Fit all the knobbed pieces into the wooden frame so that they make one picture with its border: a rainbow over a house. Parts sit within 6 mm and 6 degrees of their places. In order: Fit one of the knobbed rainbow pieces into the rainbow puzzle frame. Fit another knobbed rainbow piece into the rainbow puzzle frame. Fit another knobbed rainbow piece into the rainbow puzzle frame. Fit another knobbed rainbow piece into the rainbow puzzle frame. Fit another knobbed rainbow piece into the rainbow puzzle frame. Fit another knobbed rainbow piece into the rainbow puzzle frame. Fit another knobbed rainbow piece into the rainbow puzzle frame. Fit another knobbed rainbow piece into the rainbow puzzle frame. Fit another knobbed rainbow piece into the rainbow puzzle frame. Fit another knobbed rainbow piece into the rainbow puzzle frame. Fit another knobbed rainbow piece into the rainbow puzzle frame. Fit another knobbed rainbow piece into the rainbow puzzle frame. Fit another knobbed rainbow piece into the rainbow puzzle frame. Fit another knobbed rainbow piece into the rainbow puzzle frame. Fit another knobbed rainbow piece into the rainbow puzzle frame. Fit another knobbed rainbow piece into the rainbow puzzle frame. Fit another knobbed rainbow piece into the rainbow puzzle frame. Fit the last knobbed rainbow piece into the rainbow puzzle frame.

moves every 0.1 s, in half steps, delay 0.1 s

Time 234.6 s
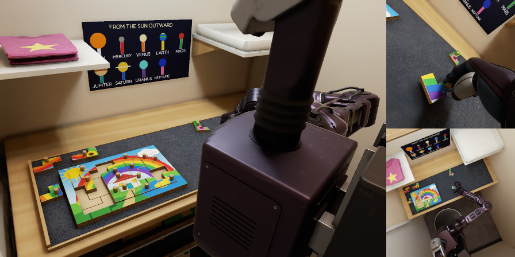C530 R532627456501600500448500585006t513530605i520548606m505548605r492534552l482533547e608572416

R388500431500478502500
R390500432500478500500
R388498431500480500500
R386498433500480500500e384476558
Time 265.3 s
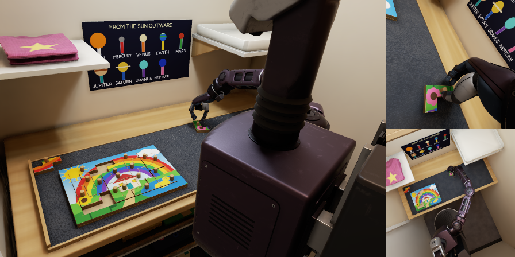C530 R514631499500600500407500537020t512523605i520556606m505555605r492534556l482533550e568568438

hold
hold
hold
hold
hold
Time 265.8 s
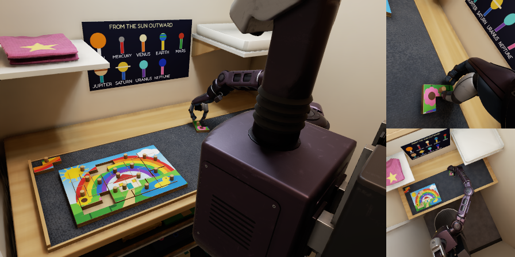C530 R514632499500600500407500538020t512523605i520556606m505555605r492534556l482533550e568569438

hold
R499496496
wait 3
R502512498
R504524501t501501500i500499500
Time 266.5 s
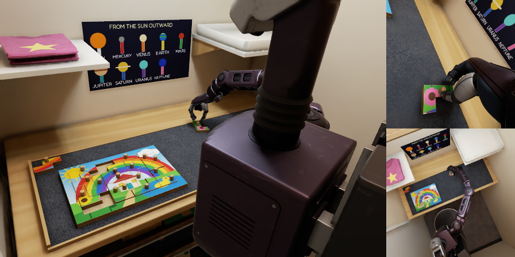C530 R514632499500600500407500538020t512523605i520556606m505555605r492534556l482533550e568569438

R504528501t501504499i500497499m500499500r500500499l500500499e487510502
R500520500t500505500i500494500m501496501l500499500e487506502
R498510498l500499500e491504503
R499506496t500503500i500496500m500496500l500500501e498508500
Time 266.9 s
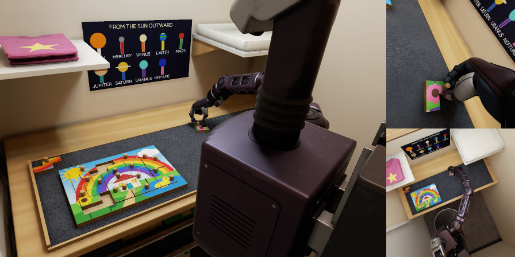C530 R514637500500600500407500538012t512527604i520551606m506553606r492534555l482532550e566570438

Rt500504500i500496500m500495500r500500501
Rt500503499i500497499m500498499r499500500l500501500
Rt500503499m500498499r500500498l500500498
Rt500504499i499497499m500498499
Rr500500498l500500498
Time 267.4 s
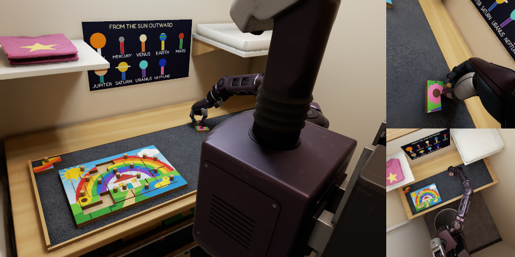C530 R514638500500600500407500538006t512529604i520548605m505549605r492534553l482533549e566571438

Rr500501498l500501498
Rt501503499
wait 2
R500478498
R499458496500498500500
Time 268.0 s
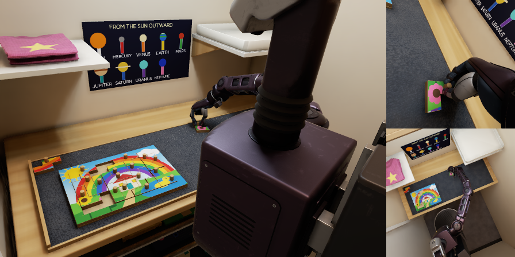C530 R514637500500600500407500538006t513529604i520548605m505548605r492535552l482534547e566570438

R494446487500494500500
R487450473500490500500
R473466446500478500500
R457484421500464500500
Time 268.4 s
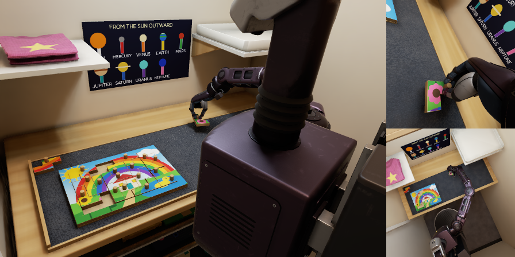C530 R511627495500600500405500530006t513529604i520548605m505548605r492535552l482534547e570566437

R446496403500454500500e509488496
R442498394500452500500e500486500
R439498389500450500500
R439498387498450500500
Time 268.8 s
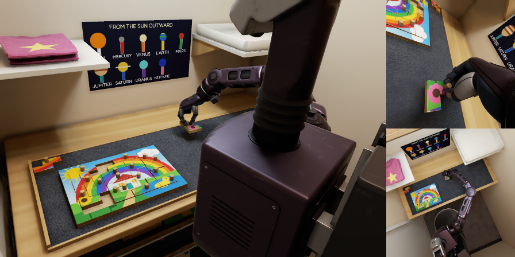C530 R498627472500600501400500493006t513529604i520548605m505548605r492535552l482534547e571563437

R439500389498448500500
R441500390498448500500
R439500389500448500500e458494507
R439498389500450500500e448490507
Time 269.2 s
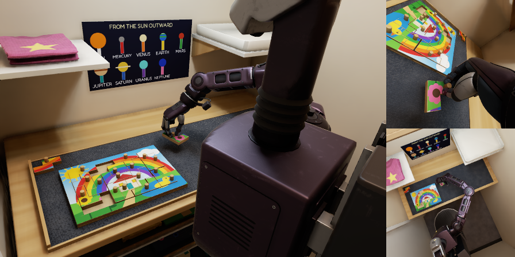C530 R487627452501600500407501462006t513529604i520548605m505548605r492535552l482534547e565563438

R440498392500452502500e444496506
R441500390498450502500e434500504
R441500390498450500500
R441498390500450500500
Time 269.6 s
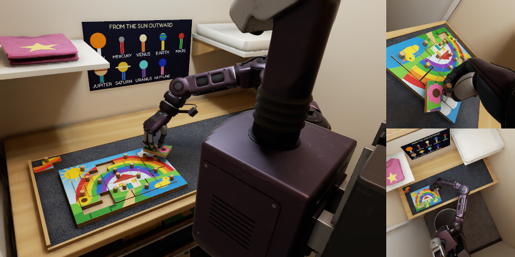C530 R475627431500600500426500433006t513529604i520548605m505548605r492535552l482534547e552562439

R441498390500450500500
R440498392500450500500e409502486
R441500390498450500500e398500478
R439498389500450500500
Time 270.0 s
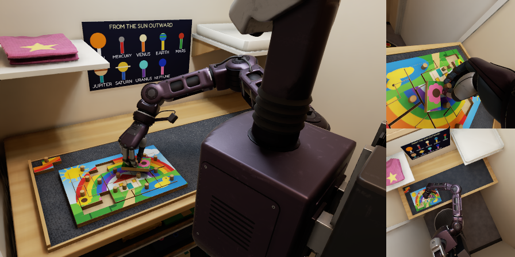C530 R463627409501600500454500411006t513529604i520548605m505548605r492535552l482534547e533562437

R441498390500450500500
R444500394500452500500
R450504406498458502500e411514452
R459510424500466502500
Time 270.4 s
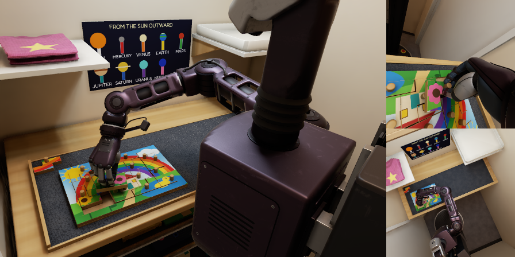C530 R451627388501600500486500401006t513529604i520548605m505548605r492535552l482534547e512565428

R476518453500478502500t499503499
R490524478
R497518493500498500500
R500506498
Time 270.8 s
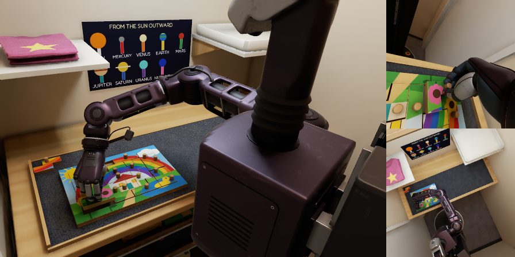C530 R447631382500600500496500400006t512529604i520548605m505548605r492535552l482534547e506569423

hold
hold
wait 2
Rt501503500i500499500
R500500498
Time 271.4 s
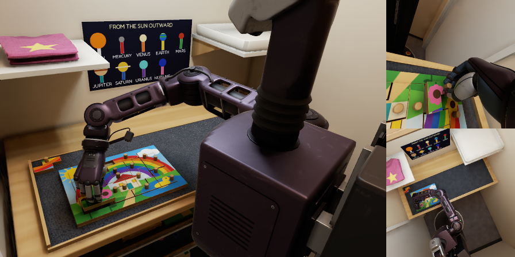C530 R447632382500600500496500400006t512529604i520548605m505548605r492535552l482534547e506569423

hold
hold
hold
R500500498503500496500
R497504495506502489500
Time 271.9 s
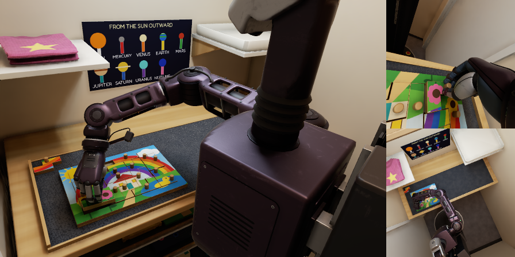C530 R447632382500600500496500400006t512529605i520548606m505548605r492535552l482534547e505569423

R497506495508502487500
R497510493
R500510498
R500510498
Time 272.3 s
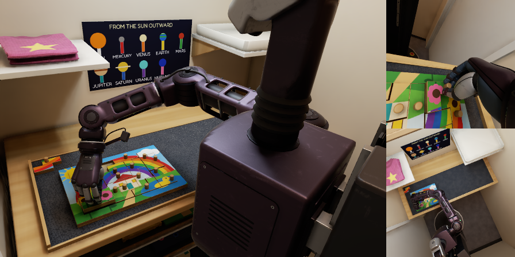C530 R447633382507600504495504400006t512529605i520548606m505548605r492535552l482534547e502569421

R500510498
R501510496
R501510496
R500508498
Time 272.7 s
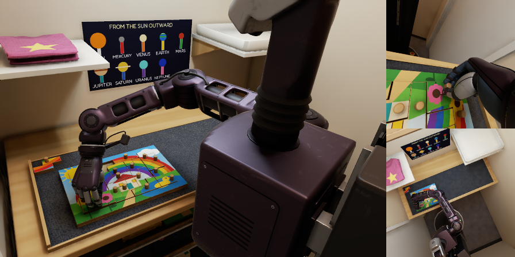C530 R447636382507600504495504400006t512529605i520548606m505548605r492535552l482534547e502570421

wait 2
Rt501502500
Rt500501500i500499500m500499500
Rt500498500i500502500m500502500
Rt500496500i500504500m500504500
Ri500505500m500505500
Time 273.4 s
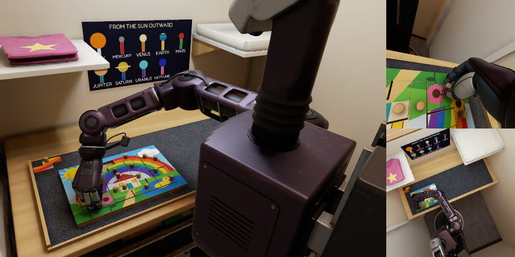C530 R447636382507600504495504400010t512527605i520550605m505550605r492535552l482534547e502571421

hold
hold
Ri500503501
R501494496m500502501
R501476496i500503501e502482502
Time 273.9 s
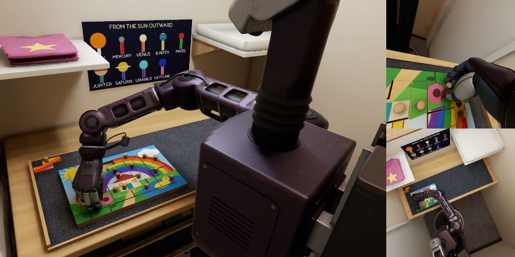C530 R447636382507600504495504400015t512525605i520553606m505553605r492535552l482534547e502571421

R504458501500502500500i500502500m500500501r500500501l500500501e507468507
R513448506500508500500i500500499m500499500r500500502
R529456519502520502500t500498500i500502499m500502500l500499502
R555476542502538502500r500500502
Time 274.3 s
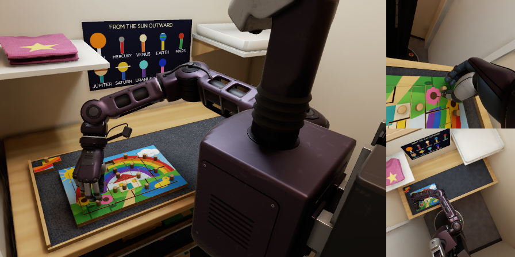C530 R450627384506600504489504401016t512525605i520554605m505554605r492535553l482533548e507564424

R578492563502554502500l501499502e613462563
R594498574501564504500
R600498575503568505500r500499501
R602498577501570504500e652468533
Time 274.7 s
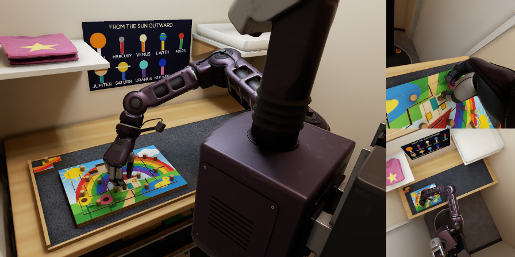C530 R467626398504600503449505414020t512523605i520556605m506556606r492534555l482532550e533557436

R602498575502568502500e657490520
R601498573500568502500e663522507
R600500575502570502500e670542490
R602500579502570502500e668542471
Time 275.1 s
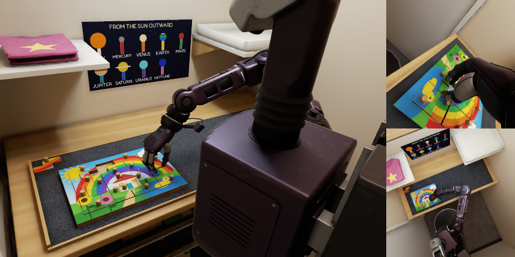C530 R488626414503600501414503448020t512523605i520556605m506556606r492534555l482532550e567559438

R600500579502570502500e656544455
R600498579500570502500
R600500579500570502500
R596500576500568502500
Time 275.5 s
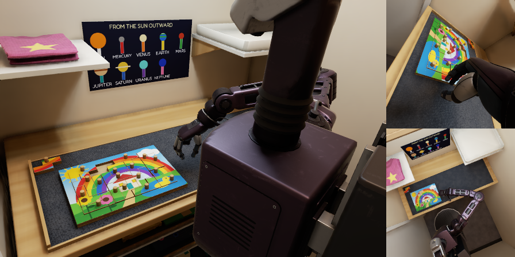C530 R509626430500600500400500495020t512523605i520556605m506556606r492534555l482532550e596567426

R584500566500558500500
R561500547500542498500
R535500531500526498500
R514502513500512498500
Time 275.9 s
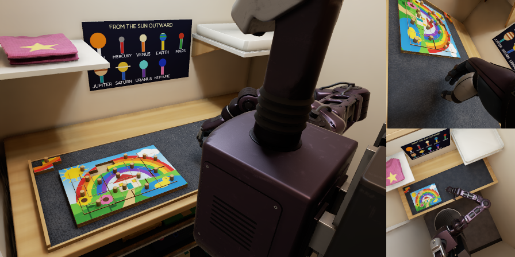C530 R522626440500600500404500527020t512523605i520556605m506556606r492534555l482532550e608572416

R504500503500504500500
hold
hold
hold
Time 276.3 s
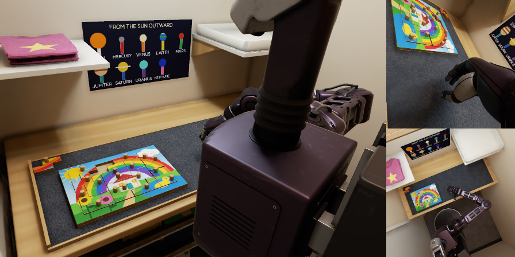C530 R523626441500600500404500528020t512523605i520556605m506556606r492534555l482532550e608572416

hold
R496500499
hold
R496500499
hold
R498500500
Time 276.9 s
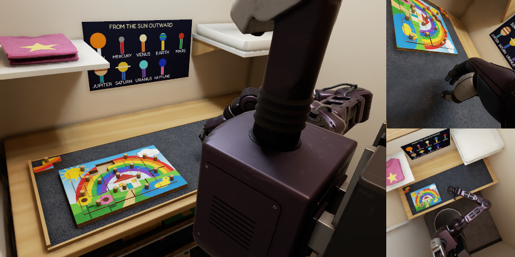C530 R523626441500600500404500528020t512523605i520556605m506556606r492534555l482532550e608572416

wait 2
B500500505
B500500514
B499499526
B499499538
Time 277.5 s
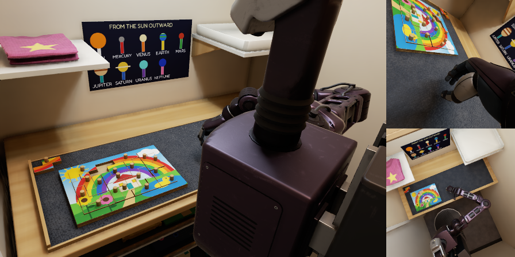C530 R518626440500600500403500525020t512523605i520556605m506556606r492534555l482532550e604572419

B498499549
B498499559
B498498567
B498498573
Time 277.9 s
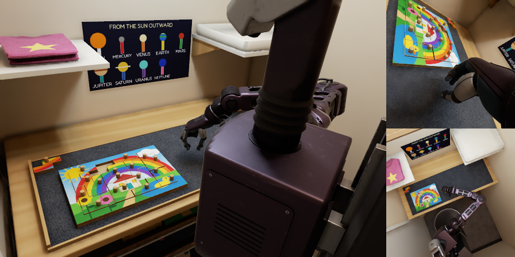C530 R500626435500600500400500509020t512523605i520556605m506556606r492534555l482532550e588572428

B498498578
B497498580
B497498580
B498498579
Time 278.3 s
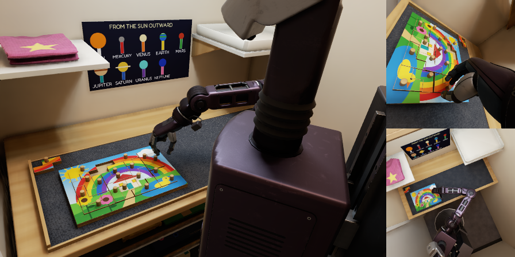C530 R479626425500600500401500488020t512523605i520556605m506556606r492534555l482532550e563572437

B498498576
B498498572
B498498564
B498499556
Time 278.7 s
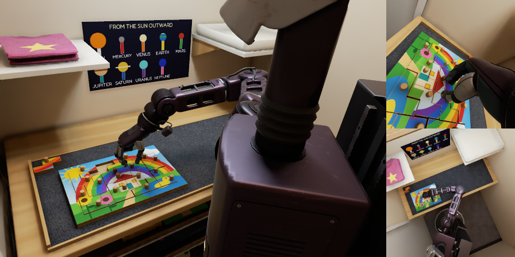C530 R458626410500600500406500467020t512523605i520556605m506556606r492534555l482532550e540572439

B499499546
B499499535
B499499522
B499500510
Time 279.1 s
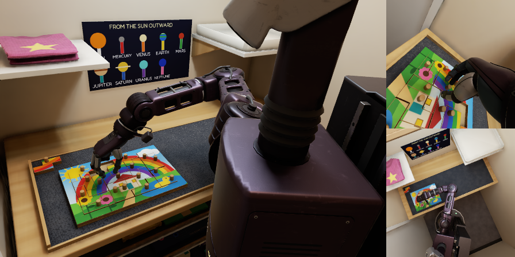C530 R449626399500600500411500455020t512523605i520556605m506556606r492534555l482532550e527572439

hold
hold
hold
R489500504500510500500
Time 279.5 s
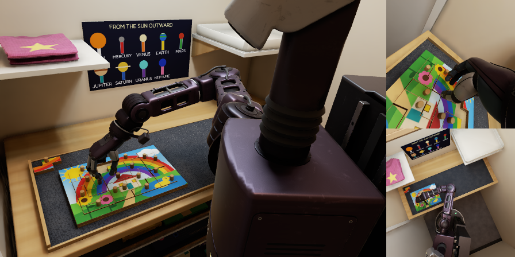C530 R448626398500600500411500455020t512523605i520556605m506556606r492534555l482532550e527572439

R476502510500524500500
R456504521500544500500
R440504528500560500500
R429504534500570500500
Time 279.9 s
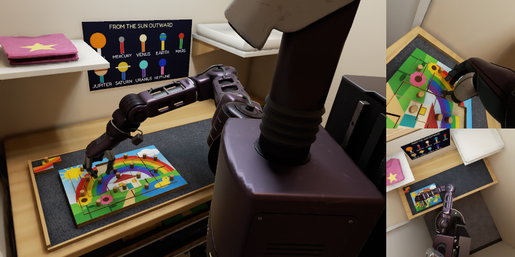C530 R442627401500600499403500475020t512523605i520556605m506556606r492534555l482532550e521570439

R425504535502576500500
R423504535502578500500
R423504535502576500500
R422504537502578500500e406478471
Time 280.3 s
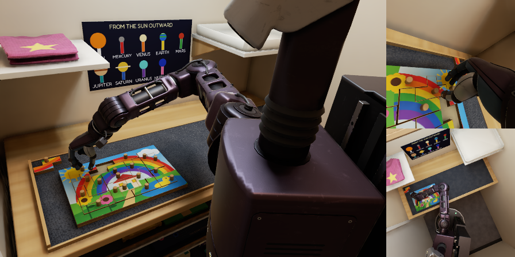C530 R427628409500600500403501526020t512523605i520556605m506556606r492534555l482532550e504566436

R424506537502578500500e401480462
R424504537502578502500e401486454
R424504537502578500500e402496446
R424504537502576500500e402500436
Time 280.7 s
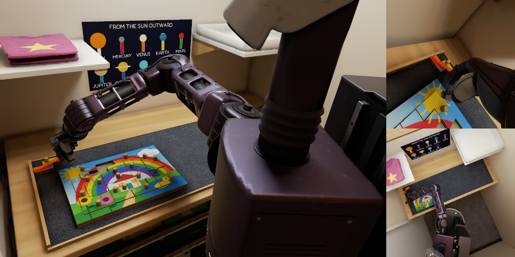C530 R412629417500600499431500572020t512523605i520556605m506556606r492534555l482532550e484563427

R425506535502576500500e400508423
R435506531502566500500e414512424
R449506523500554500500e428512426
R471506513500534500500e455508447
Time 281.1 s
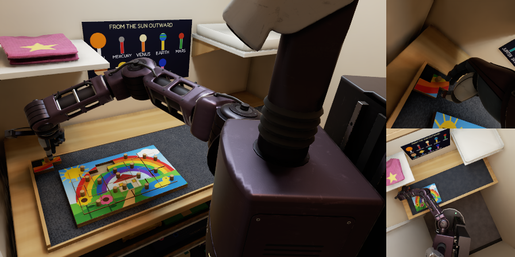C530 R397631424500600500473500596020t512523605i520556605m506556606r492534555l482532550e466565413

R487508504502516500500
R498506502
hold
hold
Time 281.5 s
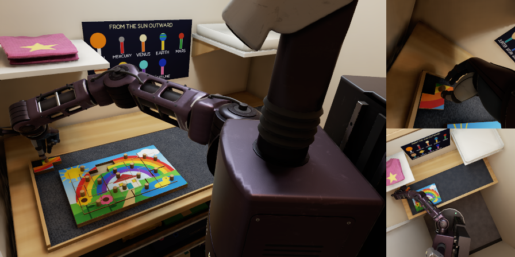C530 R394632426500600500484500599020t512523605i520556605m506556606r492534555l482532550e463566409

hold
hold
hold
R504496499
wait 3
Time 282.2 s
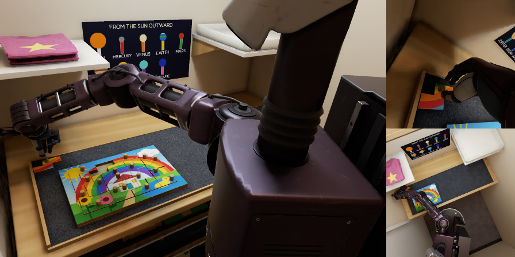C530 R394632426500600500483500599020t512523605i520556605m506556606r492534555l482532550e463566409

R501510496
R501522496t501502500m500499500
R501524496t500501500i500498500m500498500
R500518498500500502500t500506500i500495500m500494500
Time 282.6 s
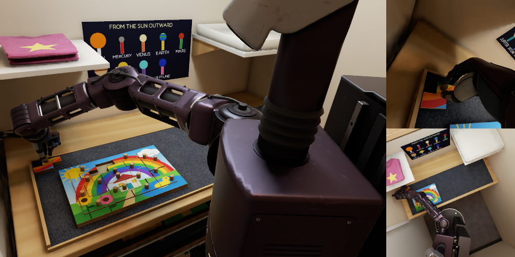C530 R394636426500600500483500599018t513524605i520556605m505555606r492534555l482532550e462568408

R500510498t500506500
R502504498t500506500i500495500m500494500
R502500498i500495500
Rt501505498i500498499m500497499r500500499l500500499
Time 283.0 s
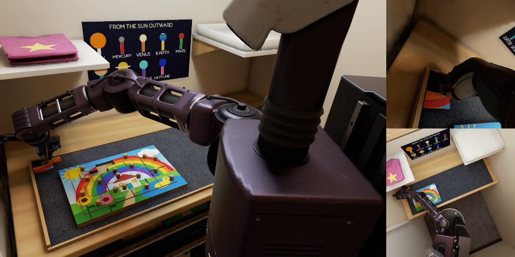C530 R394637425500600500483500599008t512529605i520550605m506549606r492534555l482532550e462569408

Rr500500498
Rt500506498i500498499m500497498l500500498
Rm500497499r500500498
hold
Ri499498500r500501498l500501499
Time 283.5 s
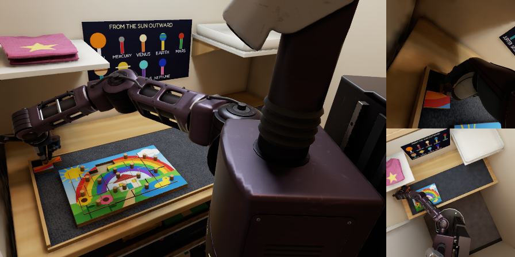C530 R394637425500600500483500599006t513530605i520549605m506548605r492534552l482533548e462569408

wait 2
R502478498
R502458498
R505444497500494500500
R511448496500484500500
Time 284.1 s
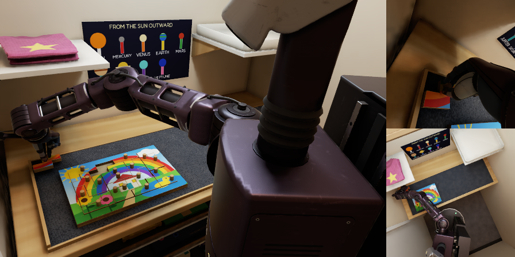C530 R394632426500600500483500599006t513530605i520549605m506548605r492535552l482533547e464566410

R521466496500464500500e539468544
R529486495500446500500
R538496495500432500500
R540498493500426500500
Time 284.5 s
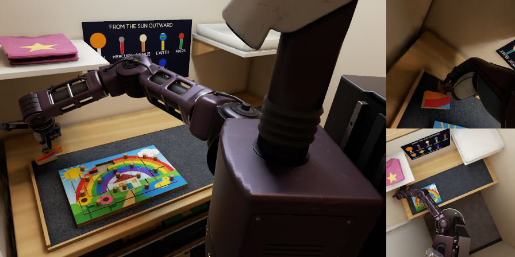C530 R398627425500600500456500590006t512530605i520549605m506548605r492535552l482533547e474561420

R540498491500424500500
R540498491500424500500
R540498491500424500500
R540498493498426500500
